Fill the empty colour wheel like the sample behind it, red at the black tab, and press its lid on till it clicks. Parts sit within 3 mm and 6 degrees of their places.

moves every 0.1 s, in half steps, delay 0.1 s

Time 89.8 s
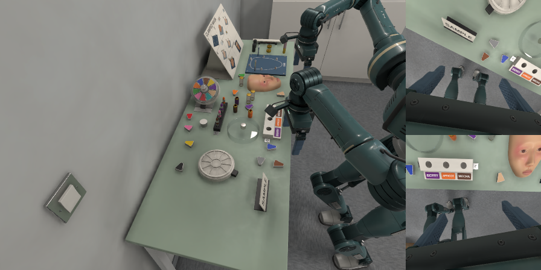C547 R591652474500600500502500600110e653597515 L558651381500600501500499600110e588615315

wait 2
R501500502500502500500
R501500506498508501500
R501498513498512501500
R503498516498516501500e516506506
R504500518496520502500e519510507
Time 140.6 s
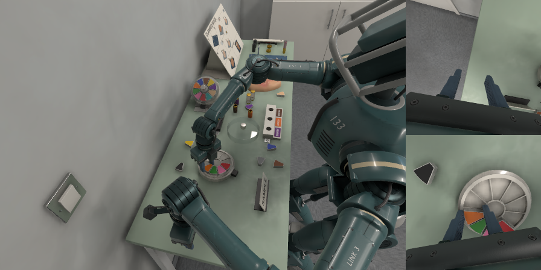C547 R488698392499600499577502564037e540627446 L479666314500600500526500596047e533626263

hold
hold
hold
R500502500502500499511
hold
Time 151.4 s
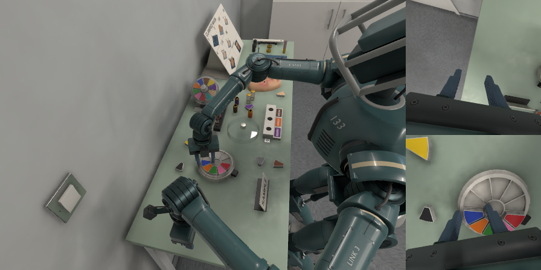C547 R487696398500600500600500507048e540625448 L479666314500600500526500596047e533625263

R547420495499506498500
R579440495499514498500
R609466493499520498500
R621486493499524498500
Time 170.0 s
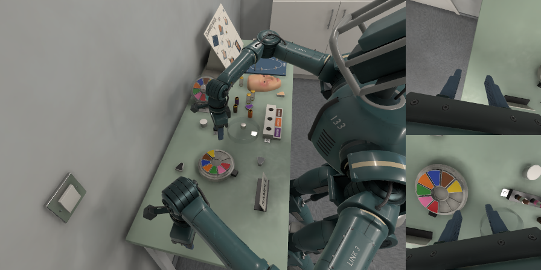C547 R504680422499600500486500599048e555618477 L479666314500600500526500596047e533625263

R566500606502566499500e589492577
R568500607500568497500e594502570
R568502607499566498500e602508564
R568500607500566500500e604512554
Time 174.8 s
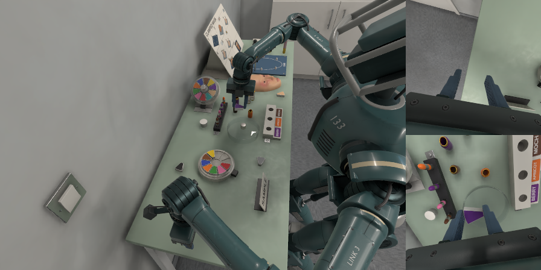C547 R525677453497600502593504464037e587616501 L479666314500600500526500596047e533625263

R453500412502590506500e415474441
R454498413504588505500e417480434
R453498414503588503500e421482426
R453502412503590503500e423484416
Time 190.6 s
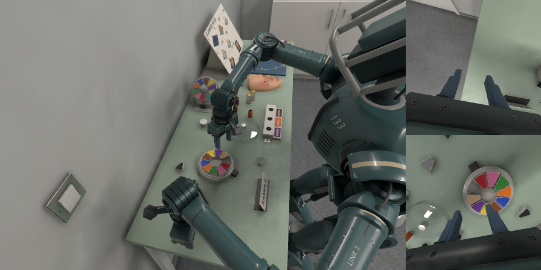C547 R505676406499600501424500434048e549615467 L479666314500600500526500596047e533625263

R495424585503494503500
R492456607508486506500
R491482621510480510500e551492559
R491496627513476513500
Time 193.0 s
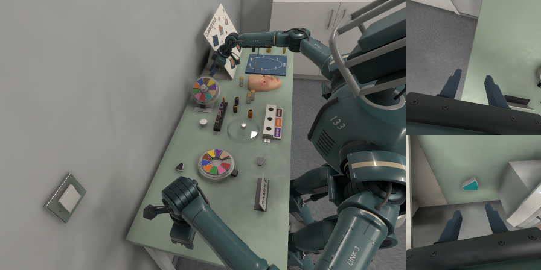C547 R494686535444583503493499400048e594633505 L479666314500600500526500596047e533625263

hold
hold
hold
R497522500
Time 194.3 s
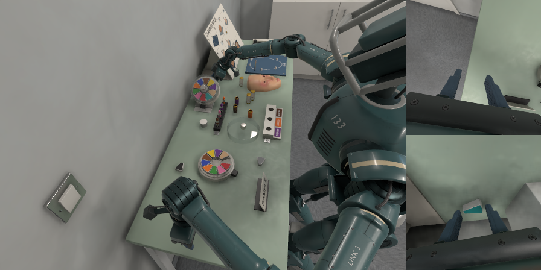C547 R493702535444583504494500400048e591639504 L479666314500600500526500596047e533625263

hold
hold
hold
R500500500500500500493
R500500500500500500504
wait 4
R500476500
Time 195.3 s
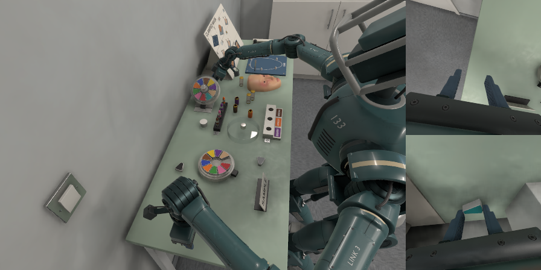C547 R493702535444583504494500400037e591639504 L479666314500600500526500596047e533625263

R499448498
R499420496
R499398493
R500384484
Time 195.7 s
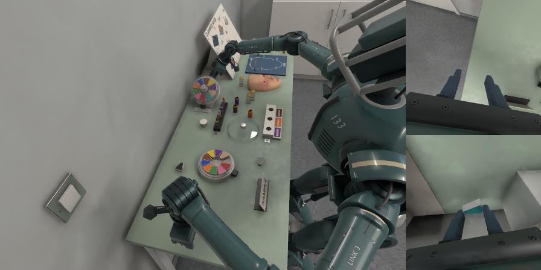C547 R493691535444583504494501400037e593635505 L479666314500600500526500596047e533625263

R501382470
R502392446497496500500
R502410421497488500500
R504444395497474500500e520478502
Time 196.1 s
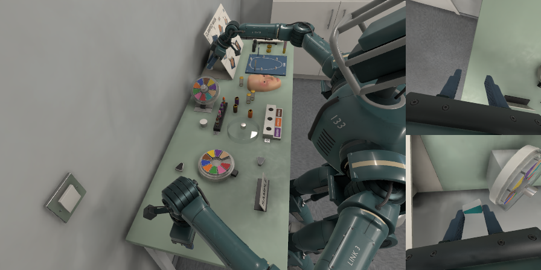C547 R494666528444583503495500400037e597626506 L479666314500600500526500596047e533625263

R506476376496462501500
R508494369494452499500
R509500366496444498500
R510502365496442498500
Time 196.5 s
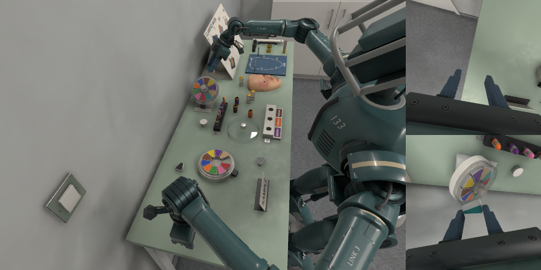C547 R496658502446583487522499402037e600624506 L479666314500600500526500596047e533625263

R510502365495442497500
R512502366495442497500e467496491
R513502365495442497500e459494487
R514500369496442498500e450500484
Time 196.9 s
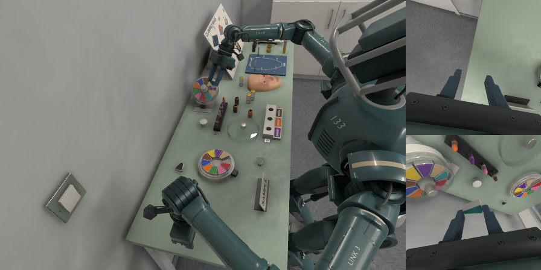C547 R499658472459583463562496422037e595624505 L479666314500600500526500596047e533625263

R516500368495442497500e440498477
R516498368496442495500
R515500371497444497500
R516500375497444497500
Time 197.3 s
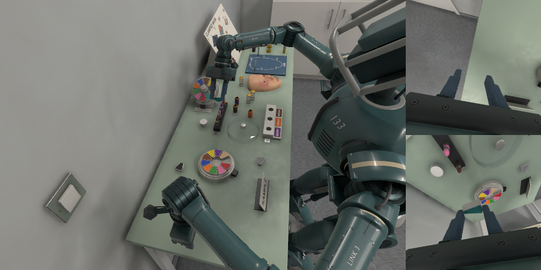C547 R502658443482583447590492457037e582623500 L479666314500600500526500596047e533625263

R516502375499446496500
R515510376499454496500
R514524382500462497500e431502438
R509554404500476500500
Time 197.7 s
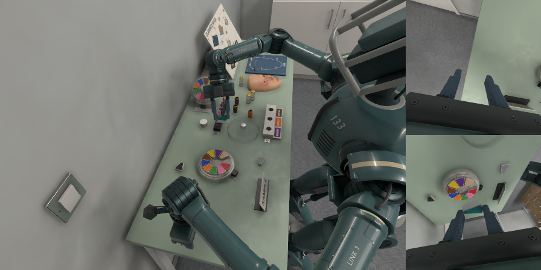C547 R506659415507582444599489496037e564624488 L479666314500600500526500596047e533625263

R507586424498488501500
R506604454497496500500
R502606477500498500500
R501586494
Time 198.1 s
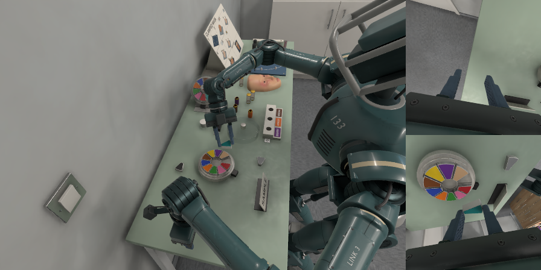C547 R508676397515582445599488509037e555631479 L479666314500600500526500596047e533625263

R502560499
R501530502
hold
R498502501
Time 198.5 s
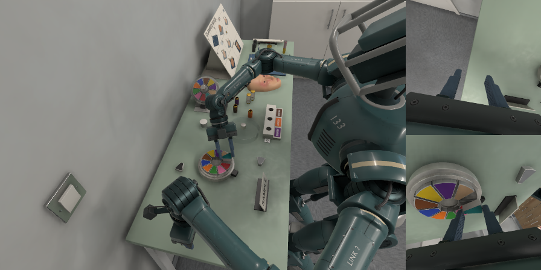C547 R508690396515582445599488509037e555638478 L479666314500600500526500596047e533625263

hold
hold
R501504502
R501508504
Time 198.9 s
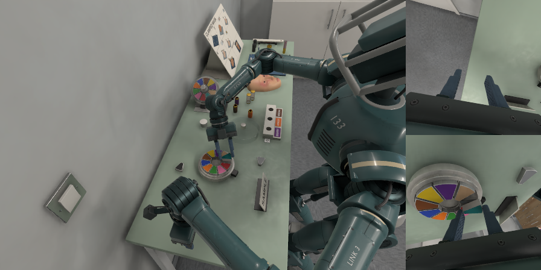C547 R508690396514582445599488509037e555638478 L479666314500600500526500596047e533625263

R500510503
R498510501
R500512500
R500512500
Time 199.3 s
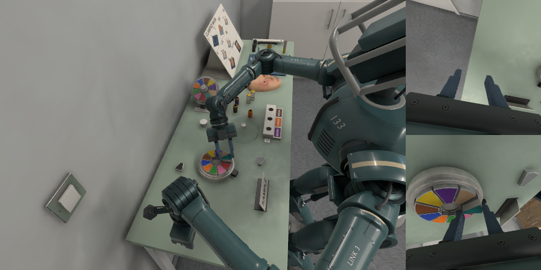C547 R508692397514582445599488509037e555639478 L479666314500600500526500596047e533625263

R500510500
R500510500
R497508500
R494504499
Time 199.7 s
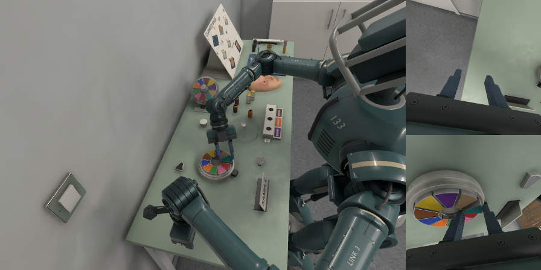C547 R508695397514582445599488509037e555640478 L479666314500600500526500596047e533625263

R497502500501500507500e500490503
R501504502499500514500
R503504500498500517500
R503504500499498514500
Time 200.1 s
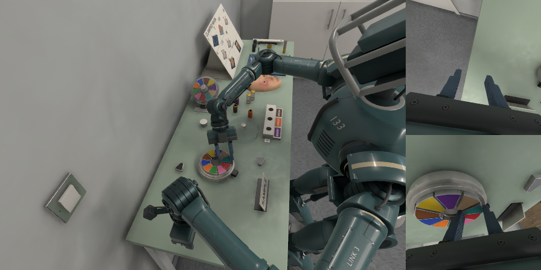C547 R507696397510583445599494509037e556640479 L479666313500600500526500596047e533626263

hold
hold
R500502500500500500511
hold
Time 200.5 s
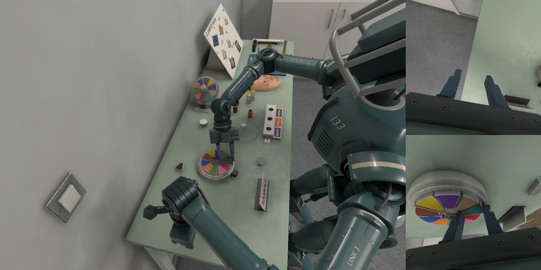C547 R508696397505583444600500509037e557640481 L479666314500600500526500596047e533626263

hold
hold
hold
hold
R500476500
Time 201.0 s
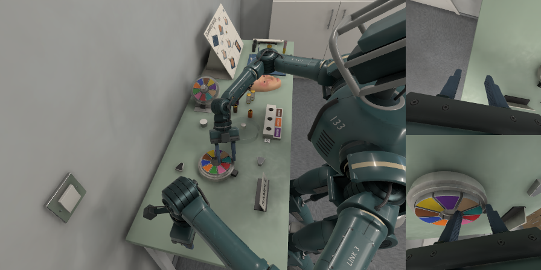C547 R508697397505583444600500509048e557640481 L479666314500600500526500596047e533626263

R498450504
R491430520503498500500
R483424545510494500500
R470442579521486503500
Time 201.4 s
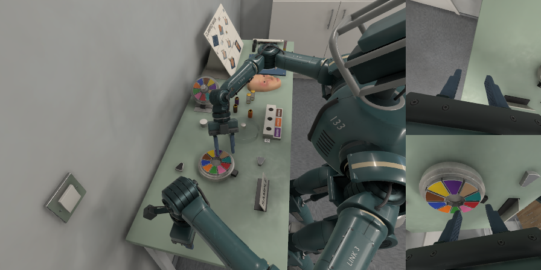C547 R506685400505584446599500511048e558635482 L479666314500600500526500596047e533626263

R460468608531478506500
R456490619536474506500
R454500626538472508500
R452504627540472511500e494472489
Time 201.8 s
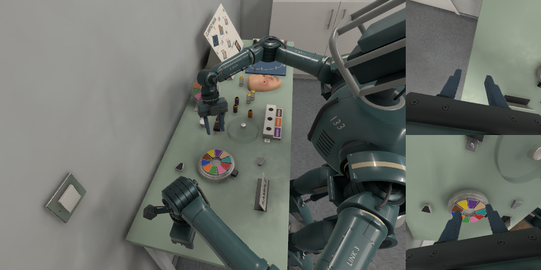C547 R498678424508594468596501527048e557627481 L479666314500600500526500596047e533626263

R451506626539472512500e494476489
R451510620534476513500e498486494
R457516608527480511500
R470526574518486509500
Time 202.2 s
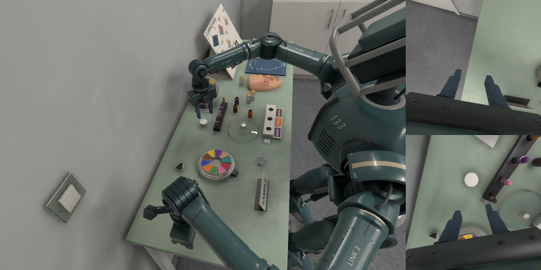C547 R487680450503600494589500545048e556623480 L479666314500600500526500596047e533625263

R483534540
R494526518504498502500
hold
hold
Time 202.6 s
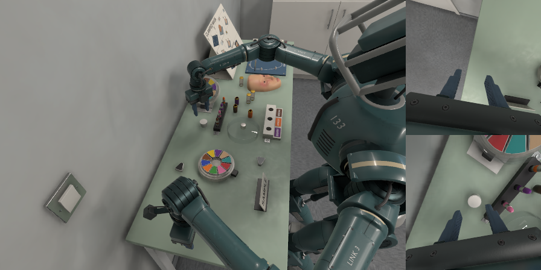C547 R484685458500600500587500549048e556625480 L479666314500600500526500596047e533625263

hold
R502518499
R504536499
R506552501
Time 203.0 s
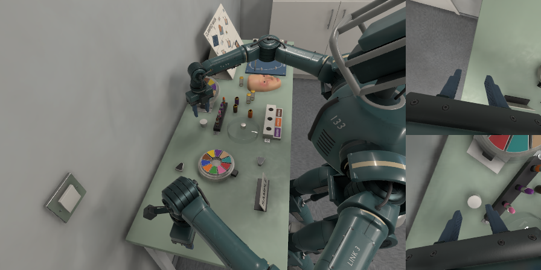C547 R484687458500600500587500549048e556625480 L479666314500600500526500596047e533625263

R503556500
R503552500
R502540499
R500522500
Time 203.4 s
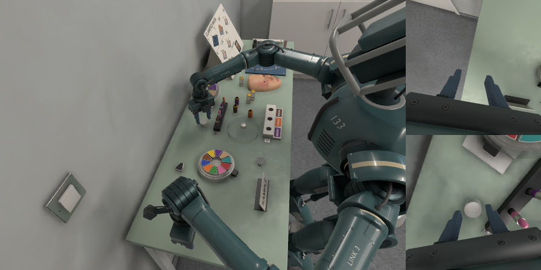C547 R485699458500600500587500549048e556631480 L479666314500600500526500596047e533625263

R500508500
hold
R500502500498500501484
hold
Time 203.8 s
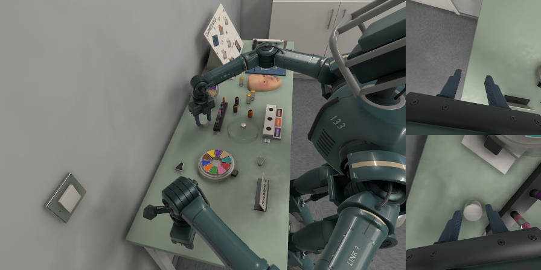C547 R485701458500600500587500549048e556632480 L479666314500600500526500596047e533625263

R500500500
hold
R500500500500500500494
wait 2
R500476500
